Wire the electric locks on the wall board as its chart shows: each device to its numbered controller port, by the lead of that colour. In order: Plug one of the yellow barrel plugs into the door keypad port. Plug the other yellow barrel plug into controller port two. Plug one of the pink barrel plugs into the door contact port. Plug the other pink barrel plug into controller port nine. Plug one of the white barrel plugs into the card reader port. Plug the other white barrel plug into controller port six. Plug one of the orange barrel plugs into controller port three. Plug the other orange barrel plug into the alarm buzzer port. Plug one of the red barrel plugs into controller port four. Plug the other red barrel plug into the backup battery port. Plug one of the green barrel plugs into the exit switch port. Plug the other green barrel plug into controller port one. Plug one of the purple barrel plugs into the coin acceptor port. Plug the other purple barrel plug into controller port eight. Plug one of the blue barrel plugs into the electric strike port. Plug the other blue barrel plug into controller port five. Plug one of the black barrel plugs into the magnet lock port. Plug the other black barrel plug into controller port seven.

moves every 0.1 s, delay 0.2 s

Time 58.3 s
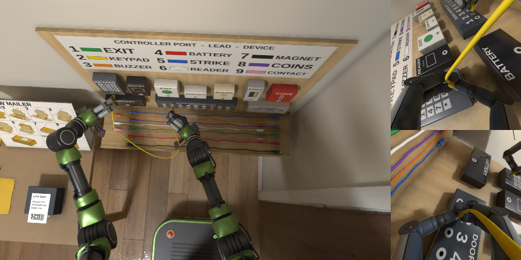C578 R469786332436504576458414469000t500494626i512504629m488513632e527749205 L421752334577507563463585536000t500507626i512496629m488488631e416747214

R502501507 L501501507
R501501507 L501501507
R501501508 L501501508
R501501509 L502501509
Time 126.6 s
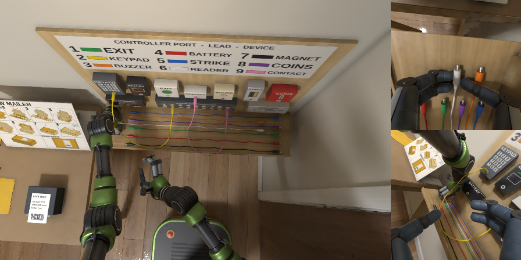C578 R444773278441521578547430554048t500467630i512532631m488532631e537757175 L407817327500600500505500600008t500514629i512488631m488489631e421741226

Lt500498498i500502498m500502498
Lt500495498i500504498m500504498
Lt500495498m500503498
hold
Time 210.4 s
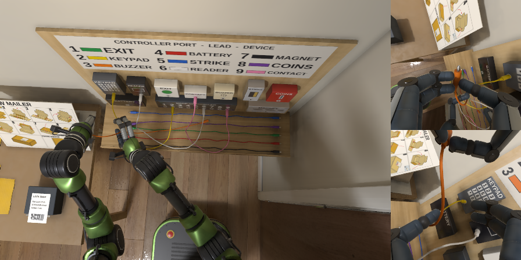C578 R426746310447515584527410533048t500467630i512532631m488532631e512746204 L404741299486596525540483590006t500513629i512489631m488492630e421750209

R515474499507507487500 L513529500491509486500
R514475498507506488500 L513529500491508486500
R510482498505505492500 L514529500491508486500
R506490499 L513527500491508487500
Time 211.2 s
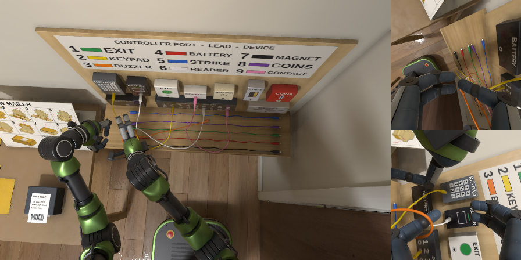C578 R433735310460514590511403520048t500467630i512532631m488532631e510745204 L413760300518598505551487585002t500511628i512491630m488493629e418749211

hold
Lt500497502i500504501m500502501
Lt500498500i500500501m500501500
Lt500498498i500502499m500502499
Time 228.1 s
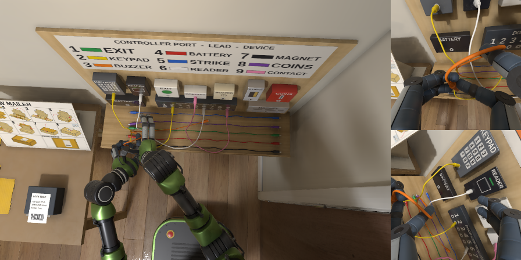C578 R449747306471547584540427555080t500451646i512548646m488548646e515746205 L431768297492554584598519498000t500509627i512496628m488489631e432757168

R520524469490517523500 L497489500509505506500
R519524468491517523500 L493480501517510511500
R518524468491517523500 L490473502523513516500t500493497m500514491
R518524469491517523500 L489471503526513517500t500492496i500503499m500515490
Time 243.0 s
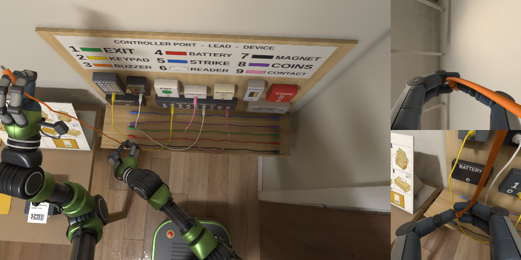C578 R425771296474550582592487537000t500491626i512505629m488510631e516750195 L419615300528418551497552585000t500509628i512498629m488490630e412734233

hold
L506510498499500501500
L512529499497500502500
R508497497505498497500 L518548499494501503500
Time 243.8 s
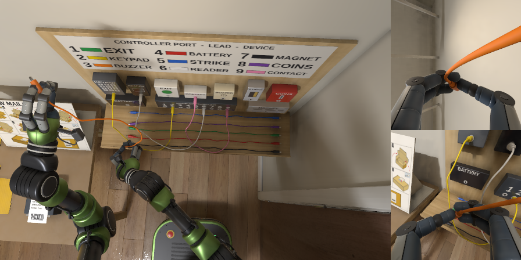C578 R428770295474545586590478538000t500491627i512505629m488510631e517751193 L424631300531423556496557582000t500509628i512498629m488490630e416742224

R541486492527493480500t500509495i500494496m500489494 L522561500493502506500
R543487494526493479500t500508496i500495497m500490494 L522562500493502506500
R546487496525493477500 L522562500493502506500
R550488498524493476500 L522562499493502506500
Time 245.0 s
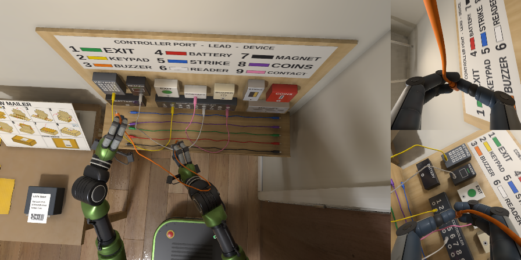C578 R480756295456491589525403503000t500491627i512505629m488510632e542758167 L447697302550448569487574566000t500509628i512498629m488490630e431758178

R558489507516489471500t500511493i500492495m500487492 L521561500493504508500
R555488513515489471500t500512492i500491494m500486491 L521562500493504508500
R552487521514489470500 L521561500493504508500
R547487531512490471500m500486492 L521561500493504508500
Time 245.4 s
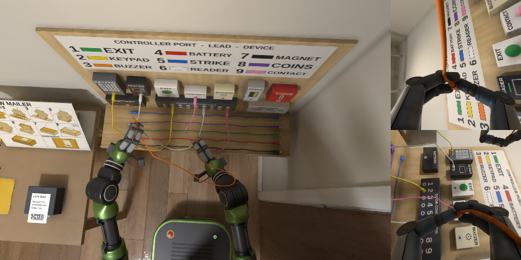C578 R500753298442492581493401485000t500492627i512505629m488511631e542758166 L454719302557459571483578560000t500509628i512498629m488490630e431758171

R542488542511490471500 L521561500493504509500
R533493551508492476500 L521561501493505509500
R523502557505494483500 L521561503492506510500
R513507548 L522560506492507510500
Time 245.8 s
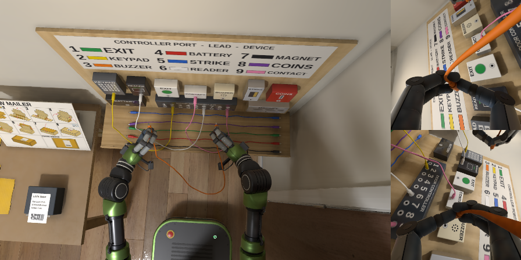C578 R514749311431502573465411470000t500492627i512503628m488511632e542757182 L461740303564471571478581554000t500509628i512498629m488490630e431757169

R506506530501499496500 L523559509491507511500
L524557512491508512500
Rt500510494i500495497 L526554516490509513500
Rt500508496i500497498m500489494 L526552520490511513500
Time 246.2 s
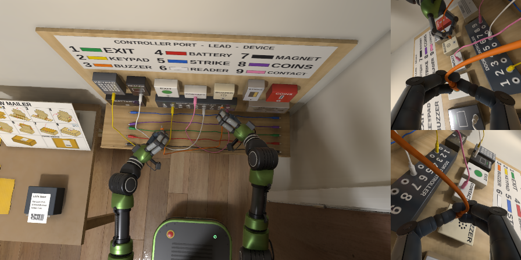C578 R517752323429506570459415467000t500492627i512503628m488511632e543754194 L468758305571483568473583549000t500509628i512498629m488490630e431758171

R499499499500501500500 L527551526490511514500
L523547534491510512500
L517539544493507509500
L511527541496504505500
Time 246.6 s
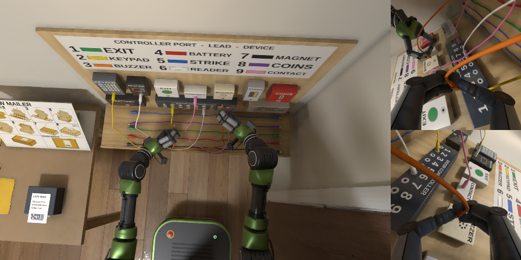C578 R517751323430507571459415467000t500492627i512503629m488511632e543754194 L477777313580502559466583543000t500509628i512498629m488490630e432757183

R500499498 L505514526t500487491i500507495m500514494
hold
hold
R500498498
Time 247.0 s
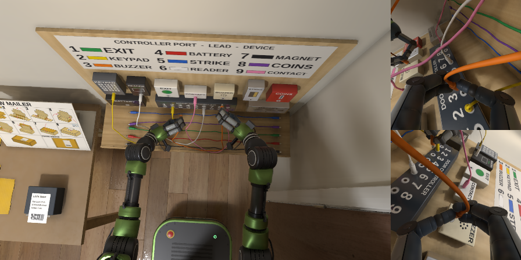C578 R517752324430507571459415467000t500492627i512503629m488511632e543754194 L481786325583509555464583541000t500508627i512499628m488489631e433754201

L500499500t500489493m500517490
hold
hold
hold
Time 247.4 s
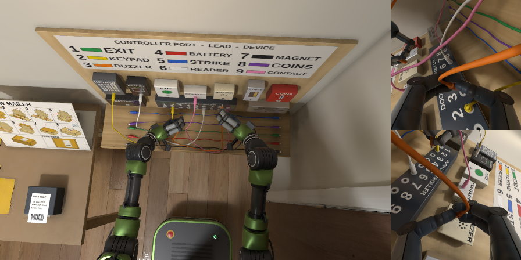C578 R517751323430507571459415467000t500492627i512503629m488511632e543754194 L481786325583509555463583541000t500507626i512500628m488488632e434753201

R499499499
hold
hold
hold
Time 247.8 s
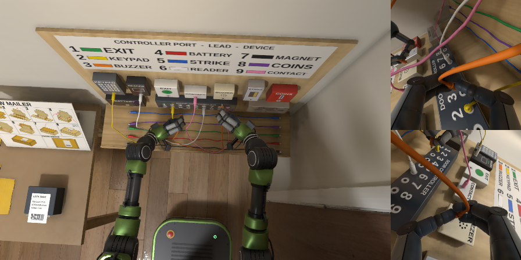C578 R517751323430507571459415467000t500492627i512503629m488511632e543754194 L481786325583509555463583541000t500507626i512500628m488488632e434753202

hold
R500499503501501500500 L499500504504499499500
R501499508 L499501508508498497500
R501500511502502501500 L499501512511497496500
R502500512502502501500 L499501513511497495500
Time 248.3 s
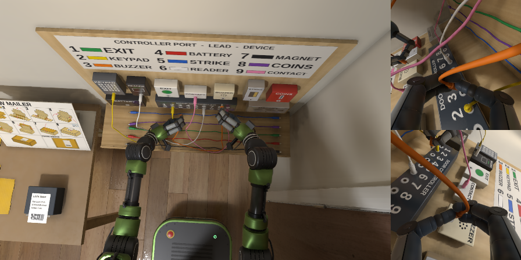C578 R517751324430506572458415467000t500492627i512503629m488511632e543754195 L481786326583508556463583543000t500507626i512500628m488488632e434753202

R501500510 L499500511508497496500
R501499507 L499500508505498498500
R500499505500501500500 L499499506
R500499504 L500499505
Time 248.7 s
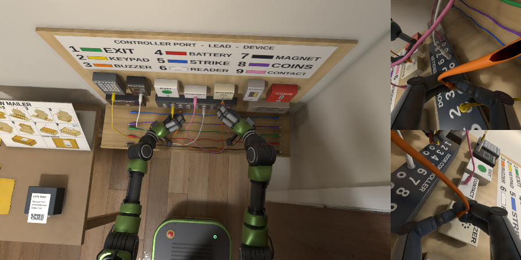C578 R517752328432504573459416466000t500492627i512503629m488511632e543753197 L481787330581497559466579550000t500507626i512500628m488488632e434752205

R500500504 L500500504
R501501505 L500501505
R501501506t500508495i500495497m500488493 L500501506
R501502507t500510494i500494496m500486493 L500501506
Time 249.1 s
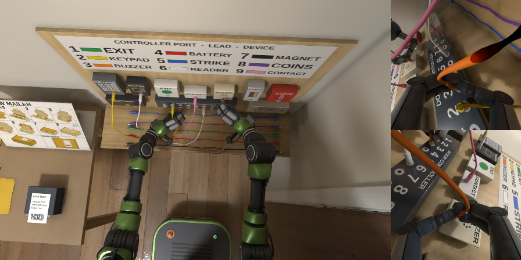C578 R517751330432504573458416466000t500492627i512504629m488511632e543753199 L480786332581496559466578552000t500506626i512500628m488488632e434752207

R501502507t500511493i500493496m500485492 L499501507
R501502508i500493495m500484491 L500501508
R501501509 L500501509
R500501510 L500501509
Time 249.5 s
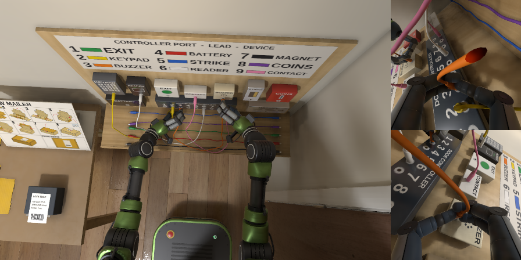C578 R518752331432504573458416466000t500493626i512503628m488512632e543752200 L480787333581496559466578552000t500506626i512500628m488487632e434751209

L499501508
R499502506
R500502506
R501502506 L500502505
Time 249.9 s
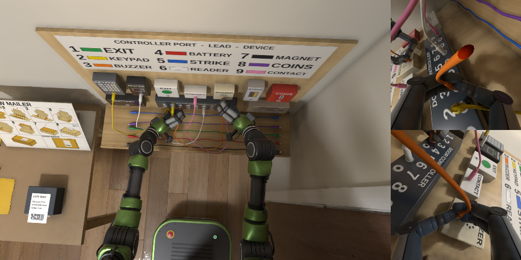C578 R518752332432504573458416466000t500494626i512503628m488512632e543752201 L480787334581496559466578552000t500505625i512500628m488486632e434750210

L501502505
R502501506 L501501505
R501500506 L501500505
R500500506 L500499505
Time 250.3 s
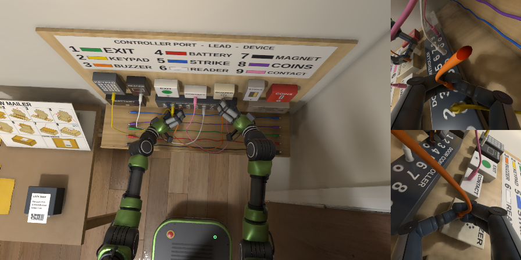C578 R518752332432504573458416466000t500494626i512503628m488513632e543752201 L480787334581496559466578552000t500505625i512500628m488486632e434750211

L500500505
R500501506
L500501505
hold
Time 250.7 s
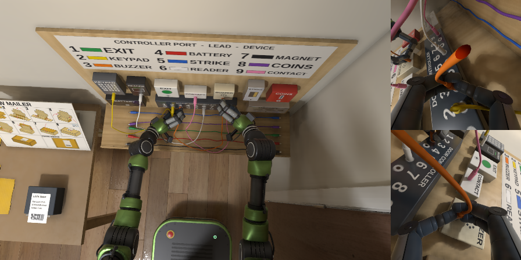C578 R518752332432504573458416466000t500494626i512502627m488513631e543752201 L480787334581496559465578552000t500505625i512500628m488486632e434750210

hold
R500500504i500495497m500483492 L500500504m500518491
R500499502500500500500t500503497i500501499m500490494 L500500502500500500500t500498498i500498499m500512493
Rt500490502i500514502m500502498 Lt500511502i500485502m500499497
R500500501t500481504i500518503m500511500 L500500501t500519504i500483502m500490498
R500500500t500480504i500518503m500512500 Lt500521504i500477503m500489499
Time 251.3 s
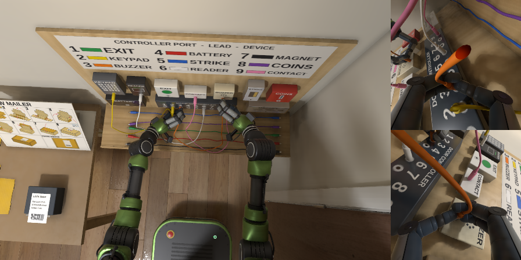C578 R518752332432504574458416466000t500494626i512502628m488513631e543752201 L480787334581496559465578552000t500505625i512499628m488486632e434750210

Rt500488502i500522503m500511500 Li500481502m500490500
R499498497i500517501m500506500 L500497498t500511503i500491501m500495500
R500498495t500497500i500508500 L499498496t500504501i500496500m500497500
R503498492t500493500i500505500m500506500 L495498493t500506500i500494500m500494500
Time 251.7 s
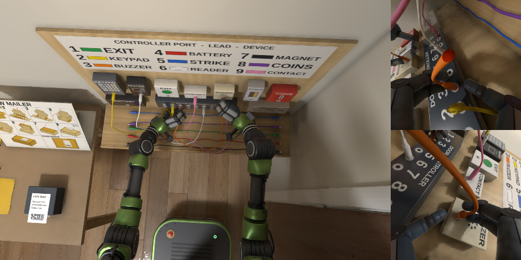C578 R518752333432504574458416466031t500475629i512521630m488524631e543752201 L480787335580496559465578552031t500524629i512477630m488475631e434750210

R507498490m500505500 L491499491
R509499488 L488500489
R510499487 L488499489
R510498485 L488497486
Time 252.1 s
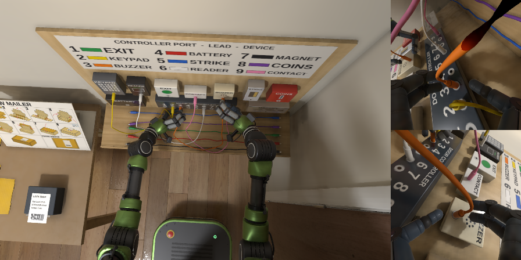C578 R518752331432504573458416466045t500469629i512531630m488531631e543752199 L479787333580496559465578552045t500531630i512470631m488470631e434751208

R509497481 L488495481
R507495473 L489490473
R505494465 L490485466
R504492460 L492482461
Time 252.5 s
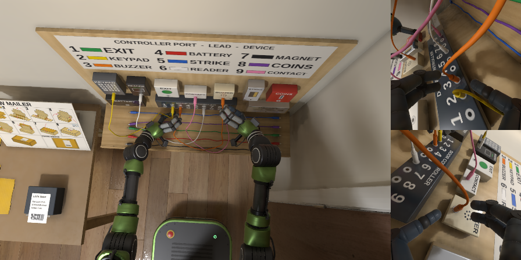C578 R522751325432504573458416466048t500467629i512532630m488532631e544754193 L475786328580497559465578551048t500533629i512468631m488468631e432754200

R503492458 L492481459
R502492458 L492481459
R502493458 L492481460
R502492458 L493481461
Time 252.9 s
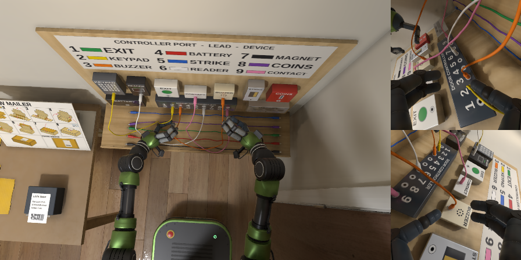C578 R524749314433504574458416466048t500467629i512532630m488532631e543756185 L472781317580497559465578551048t500533629i512468631m488468631e431756189

R502493460 L494482463
R501494471 L496487473
L497492485
L499497495
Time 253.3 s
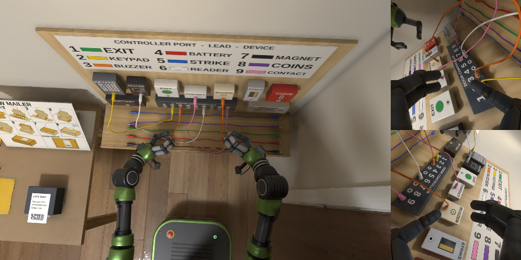C578 R525747299433504574458416467048t500467629i512532630m488532631e542758170 L469775303580497559465578551048t500533629i512468631m488468631e431758173

hold
hold
hold
hold
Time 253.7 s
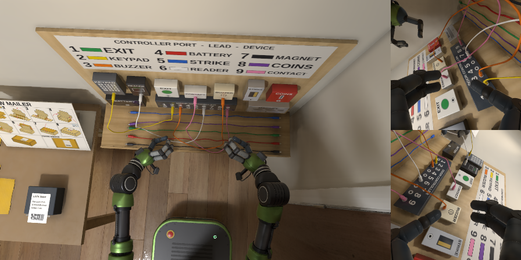C578 R525746297432504573458416466048t500467629i512532630m488532631e542758169 L469774301580497559465578552048t500533629i512468631m488468631e431758172

R500499497
R500499497 L498499498
hold
R500499498
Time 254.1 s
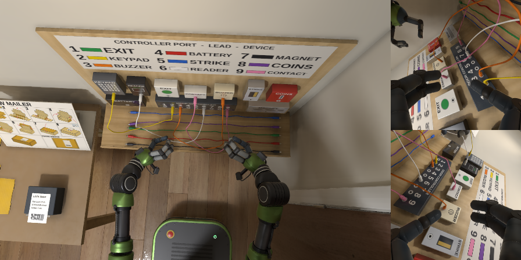C578 R525746297432504573458416466048t500467629i512532630m488532631e542758169 L469774301581496559465578552048t500533629i512468631m488468631e431758172

hold
hold
R503502483496509511500t500508500i500492500m500492500
R506505467491518522500t500512500i500488500m500488500
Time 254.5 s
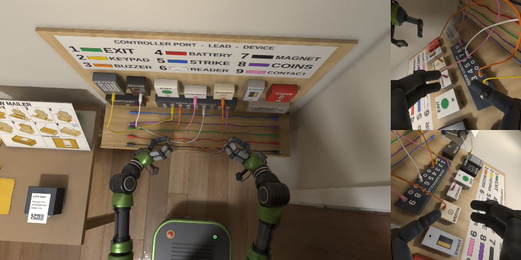C578 R525746296432504573458416466048t500467629i512532630m488532631e541758169 L469774300581496559466578552048t500533629i512468631m488468631e431758172

R508508454488526530500t500511500i500488500m500489500
R509507451488528533500t500504498i500497499m500497499 L500497495500500499500
R511507456488529534500t500502500i500498500m500497500 L505490479496500494500
R513507465488529534500t500504499i500497499m500497499 L511481462492500488500
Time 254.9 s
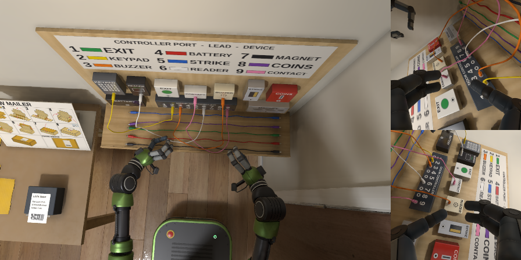C578 R528748284452497588479403485025t500478629i512521630m488521630e539756150 L469773300581496559466578552048t500533629i512468631m488468631e431758172

R516507474488530534500t500510496i500492497m500492497 L517475448488500484500
R519507480488530534500t500501500i500499500m500499500 L522473445486500482500
R521506486488530534500t500497502 L532476450482500479500
R522506490489531534500 L544481460478500476500
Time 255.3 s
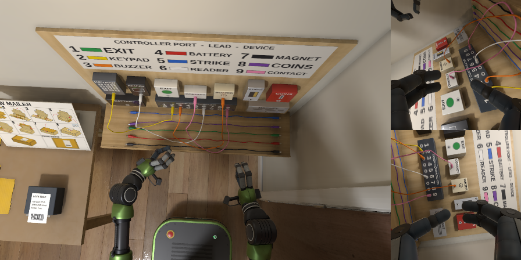C578 R533751275486499599516401501015t500485627i512516629m488516629e540752135 L473766286579491560479588542048t500533629i512468631m488468631e431756159

R523506495489531533500i500501501 L555489474474500475500
R524506498489531533500 L563495485471500475500
R525506499489532533500 L567498492470499477500
R525505499489532533500 L568499495468498479500
